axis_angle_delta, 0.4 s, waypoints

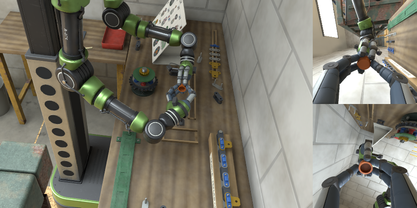R 420 -106 1075, 11 99 -5, -91 8 -42, 25, tips 0 -21 146, 12 21 146, -12 21 146. L 421 -89 1072, -11 -99 5, 17 -7 -98, 24, tips 0 20 145, 12 -20 147, -12 -21 146. Base. Camera 335 -988 1894, -1 69 -72, 99 9 8

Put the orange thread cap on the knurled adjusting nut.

right position: 0.0 0.0 0.0; gripper: 4.1; thumb: 0.0 -1.0 0.0; index: 0.0 0.9 0.0; middle: 0.0 0.9 0.0
left position: 0.0 0.0 0.0; rotation: -0.02 1.00 -0.04 0.1; gripper: 0.8; thumb: 0.0 -0.8 -0.3; index: 0.0 0.9 -0.3; middle: 0.0 0.8 -0.3
base: 0.0 0.0 0.0
